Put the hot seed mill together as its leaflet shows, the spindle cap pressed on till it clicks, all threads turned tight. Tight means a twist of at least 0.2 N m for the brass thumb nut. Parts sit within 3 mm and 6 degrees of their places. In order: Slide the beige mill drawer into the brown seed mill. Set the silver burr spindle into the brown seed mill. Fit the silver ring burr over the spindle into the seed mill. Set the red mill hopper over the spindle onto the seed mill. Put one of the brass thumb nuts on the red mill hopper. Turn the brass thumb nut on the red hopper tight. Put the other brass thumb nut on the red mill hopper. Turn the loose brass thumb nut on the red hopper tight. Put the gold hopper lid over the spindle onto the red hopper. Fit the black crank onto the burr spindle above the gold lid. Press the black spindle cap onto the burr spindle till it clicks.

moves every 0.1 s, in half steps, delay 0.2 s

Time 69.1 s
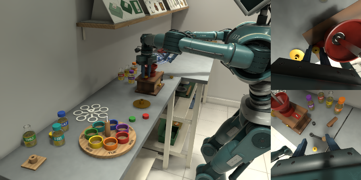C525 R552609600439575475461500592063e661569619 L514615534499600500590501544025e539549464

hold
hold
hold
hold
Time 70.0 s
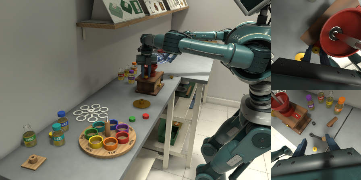C525 R552609600439575475461500592063e661569619 L514615534499600500600501501026e539550463

L498500501500608500500
L498500501500608500500
L498500501500602500500
L498500501504564500500
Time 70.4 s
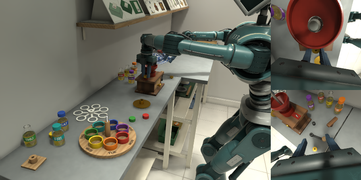C525 R552609600439575475461500592063e661569619 L514615534500600500568500427026e539552463

L498500501510516497510
L498500501509458495504
L500500500502412495500
L500500500499394494500e501488502
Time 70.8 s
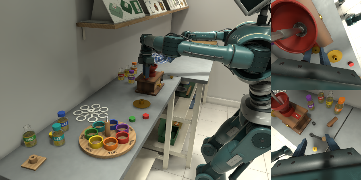C525 R552609600439575475461500592063e661569619 L514615534501600504541503409032e538553461

L500500500500390496500
L500500500498390497500
L500500500497390495500
L500500500499390494500
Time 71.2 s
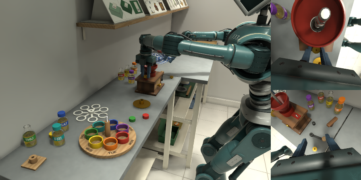C525 R552609600439575475461500592063e661569619 L514615534502600505594500466030e538551461

L500500500499398494500
L500500500498438497500
L500500500500486500490
L500500500501542502500
